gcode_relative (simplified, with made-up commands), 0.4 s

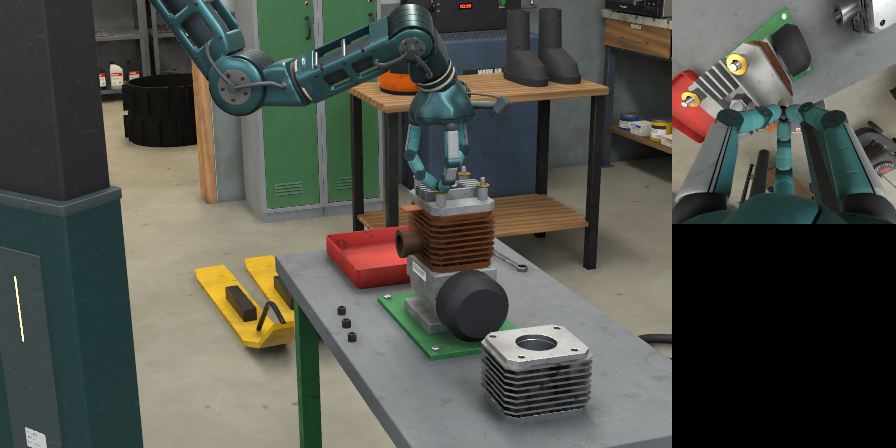R 296 -430 258, -1 0 -100, -98 19 1, 8, tips 0 -13 151, 10 6 151, -11 7 150. Base. Camera -1030 -1163 664, 78 55 -30, 57 -82 -3

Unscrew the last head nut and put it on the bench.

G91 G1 X0.3 Y-0.2 Z0.4 A-0.2 B-0.2 C12.8 S10.2
M100 (thumb) 0.0 -6.2 2.0
M100 (index) 10.5 5.5 5.6
M100 (middle) -9.1 4.6 4.6
